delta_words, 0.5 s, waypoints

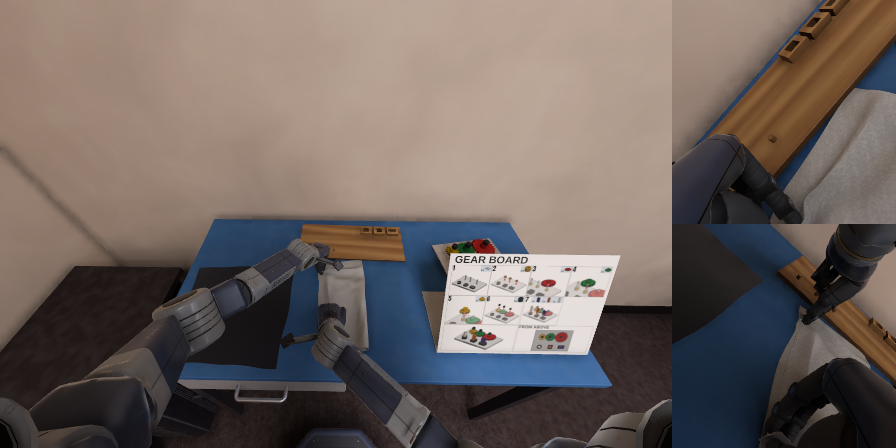R -28 760 308, 0 100 3, -5 -3 100, 1, tips 16 39 123, 24 55 125, 6 55 124, -10 43 56, -22 42 51. L -48 761 524, 0 100 0, -33 0 -95, 0, tips 18 -28 124, 18 -41 122, 6 -45 63, -10 -43 56, -22 -42 51. Base. Head 0 46. Camera 1617, 0 72 70, 100 0 0

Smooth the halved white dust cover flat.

R right 2 down 3 near 10 tipnear 1 open 84t499455499i499536501m500546499r500498509l500497505 L down 1 away 1 tipaway 0 open 1t499480494i502514493m500500500r500500500l501501501 B500500500
